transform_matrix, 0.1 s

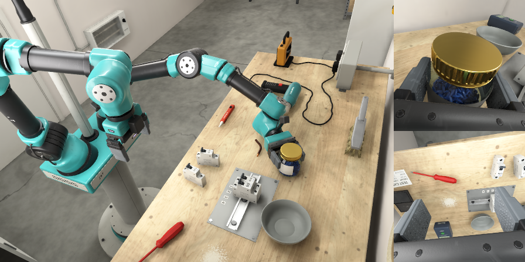R 537 -262 1210, 0 0 -100, 0 100 0, 94. L 906 29 954, 65 -76 -7, -76 -65 0, 77. Camera 987 -657 1735, -39 63 -68, 90 41 -13
right matrix: -1.000 0.000 0.000 0.537 0.000 1.000 0.000 -0.262 0.000 0.000 -1.000 1.210; gripper: 0.094
left matrix: 0.044 -0.762 0.646 0.906 -0.052 -0.647 -0.761 0.029 0.998 0.000 -0.068 0.954; gripper: 0.077

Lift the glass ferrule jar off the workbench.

right matrix: -1.000 0.000 0.000 0.538 0.000 1.000 0.000 -0.262 0.000 0.000 -1.000 1.210
left matrix: 0.044 -0.762 0.646 0.906 -0.054 -0.647 -0.760 0.029 0.998 -0.001 -0.069 0.962; gripper: 0.067
